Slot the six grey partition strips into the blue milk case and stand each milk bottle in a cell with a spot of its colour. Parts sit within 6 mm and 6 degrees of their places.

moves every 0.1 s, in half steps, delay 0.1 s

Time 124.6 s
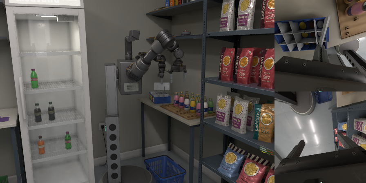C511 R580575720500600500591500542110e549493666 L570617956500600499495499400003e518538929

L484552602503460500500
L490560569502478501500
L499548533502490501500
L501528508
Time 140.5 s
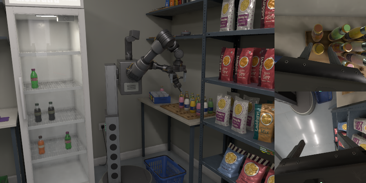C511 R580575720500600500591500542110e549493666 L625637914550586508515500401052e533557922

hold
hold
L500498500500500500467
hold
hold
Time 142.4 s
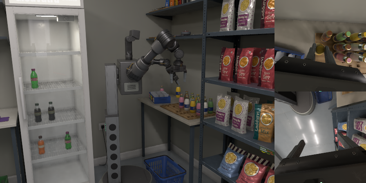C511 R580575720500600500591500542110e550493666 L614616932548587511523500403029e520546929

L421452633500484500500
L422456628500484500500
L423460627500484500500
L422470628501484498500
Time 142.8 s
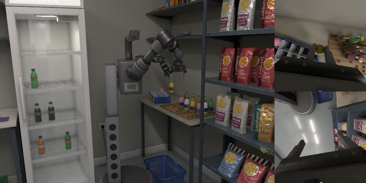C511 R580575720500600500591500542110e550493666 L598607958547587516533500406029e506545934

L426492622501486498500e460500511
L433518609502486501500e475506507
L453530577500490500500e482510504
L473530545
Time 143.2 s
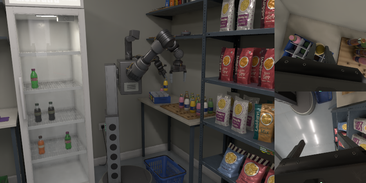C511 R580575720500600500591500542110e550493666 L586609980546587520541499409029e500547936

L488518516503498500500
hold
L500496497
hold
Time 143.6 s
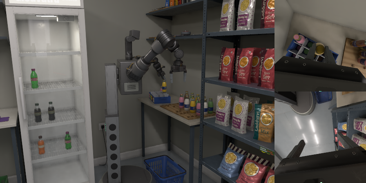C511 R580575720500600500591500542110e549493666 L584612982546586521542500409029e499548936

hold
L500506500
L500516500
L498526499
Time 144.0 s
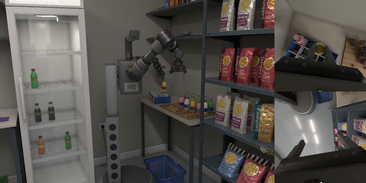C511 R580575720500600500591500542110e550493666 L584614982546586521542500409029e500548936

L497534498
L498540499
L498546499
L500554497
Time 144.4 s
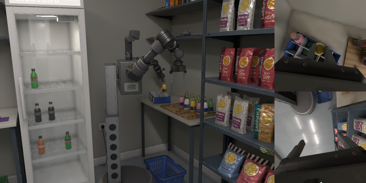C511 R580575720500600500591500542110e550493666 L584622982546586521542500409029e500551936

L500564497
L500564497
L498554499
L498536499
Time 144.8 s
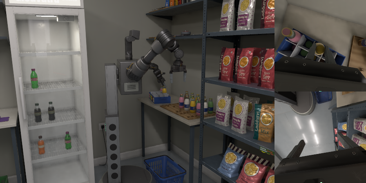C511 R580575720500600500591500542110e550493666 L584635982546586521542500409029e501556936

L498520499
hold
L498500496
hold
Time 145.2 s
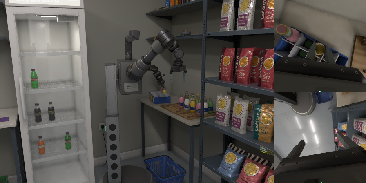C511 R580575720500600500591500542110e550493666 L584637982546586522542501409029e502558936

L498498499
hold
L500500500497500500523
hold
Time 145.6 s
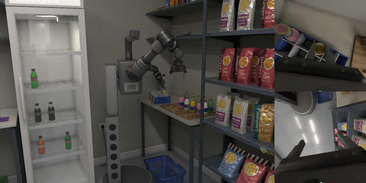C511 R580575720500600500591500542110e550493666 L584638982546586521542500409029e502558936

L500500497500500500500
hold
hold
hold
L500492500
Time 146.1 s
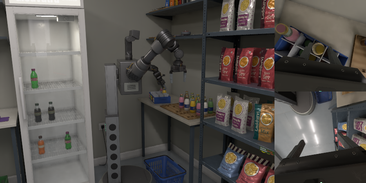C511 R580575720500600500591500542110e550493666 L584638982546586521542500409052e502558936

L500474500
L509446491
L524420473500504500500
L551414445500508500500
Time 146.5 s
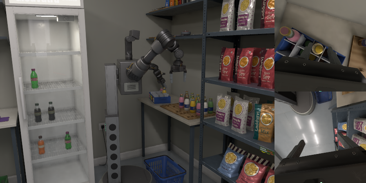C511 R580575720500600500591500542110e550493666 L586629980546586521541500409052e501554936

L576432417500512500500
L597462394502514501500e563476481
L605486386500514503500e578480472
L605504386499514502500e585490467
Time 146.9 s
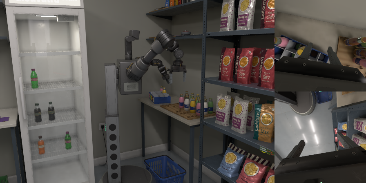C511 R580575720500600500591500542110e550492666 L603619961547586517533500406052e512549933

L605514386500516500500e592500460
L602518386500516500500
L604520385500516500500
L600520390498514499500
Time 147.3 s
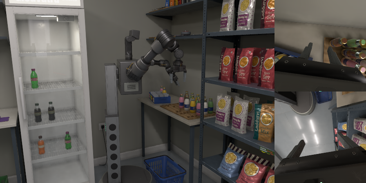C511 R580575720500600500591500542110e550493666 L623622939548587512523500403052e530550924

L596520396498514499500
L577516415500512500500
L553514442
L528510468501504498500
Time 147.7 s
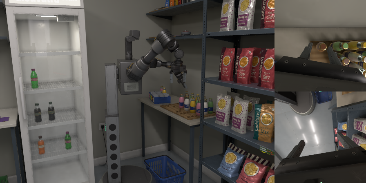C511 R580575720500600500591500542110e550493666 L639626922549587508516500401052e545552912

hold
L501500498
hold
hold
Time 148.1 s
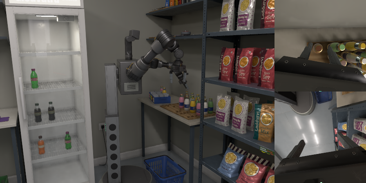C511 R580575720500600500591500542110e550493666 L640627920550586508515500401052e546553911

L500510500
L500522500
L500540500
L500550500
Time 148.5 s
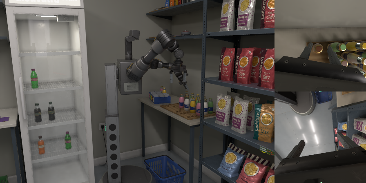C511 R580575720500600500591500542110e550493666 L641631920550586508515500401052e546555911

L499548502
L499534502
L500516500500500500500
hold
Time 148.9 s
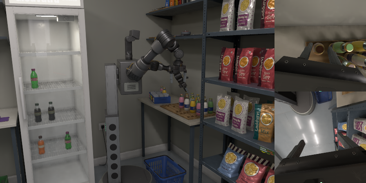C511 R580575720500600500591500542110e550493666 L641638920550587507515500401052e547560910

L500500500
hold
hold
L500500500500500500467
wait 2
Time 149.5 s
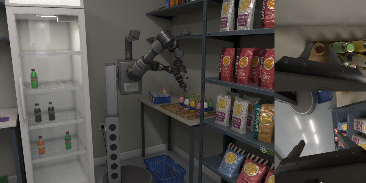C511 R580575720500600500591500542110e550493666 L641638920549587508515500401052e547560910

hold
hold
hold
L500496500
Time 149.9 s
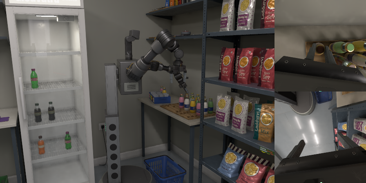C511 R580575720500600500591500542110e550493666 L641638920549587507515500401029e547560910

L500492500
L500480500
L498462499
L492442504
L481424513500498500500
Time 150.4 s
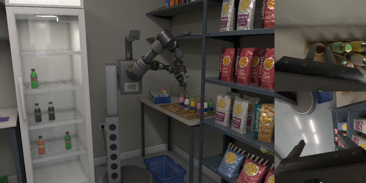C511 R580575720500600500591500542110e550493666 L640633921549587507515500401029e546556911

L459416534500494500500
L431420556500492500500
L409430577500490497500e410458569
L397438586500490497500
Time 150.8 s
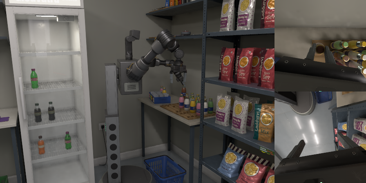C511 R580575720500600500591500542110e550493666 L629618930549587510519500402029e534548921

L392442590500488500500
L393444589500488500500
L393452589500486500500
L392464590500486500500
